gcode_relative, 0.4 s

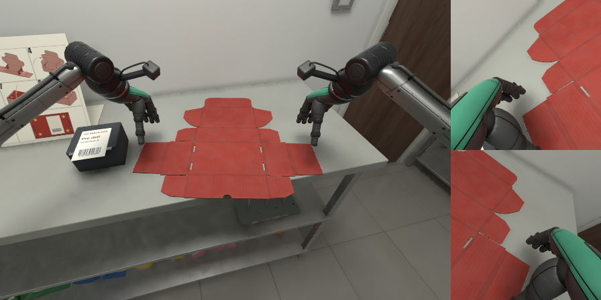R 575 -221 971, -15 10 -98, 99 -1 -15, 96, tips 15 -12 123, 21 106 124, 4 106 125, -13 107 122, -28 104 102. L 583 210 968, -16 -8 -98, -99 2 16, 96, tips 15 12 123, 21 -106 124, 4 -106 125, -13 -107 122, -28 -104 102. Base. Head 0 38. Camera 133 0 1322, 72 0 -70, 0 -100 0

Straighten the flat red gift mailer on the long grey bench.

T1 G91 G1 X7.9 Y-1.2 Z-46.2 A-0.6 B2.8 C-0.1 S96.0
T2 G91 G1 X8.7 Y1.8 Z-46.7 A0.6 B2.3 C-0.1 S96.0
M100 (base) -0.3 0.0 0.0
